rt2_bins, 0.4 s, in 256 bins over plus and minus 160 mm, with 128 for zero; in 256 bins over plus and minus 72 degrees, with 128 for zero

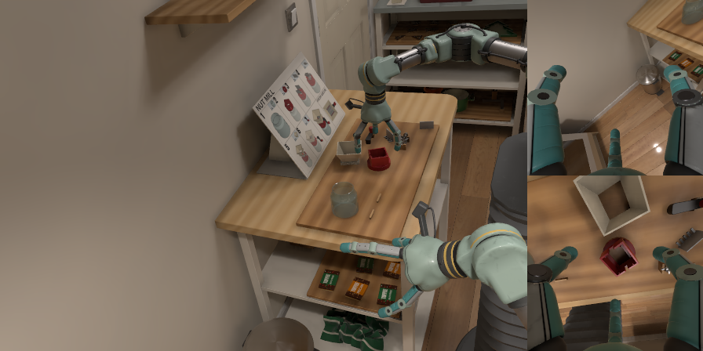R 568 -217 108, 2 0 -100, -64 -77 -1, 118, tips 0 -67 147, 58 34 147, -58 33 147. L 362 433 282, 84 -13 -52, -21 -97 -9, 142, tips 0 82 147, 71 -41 147, -71 -41 147. Base. Camera 148 1037 986, 46 -67 -58, -87 -45 -18

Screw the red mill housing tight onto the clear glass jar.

0 128 128 127 128 128 128 42 128 128 128 128 128 128 128 128 128 128 128 128 128 128 128 0 128 128 128 128 128 128 128 128 128 128 128 128
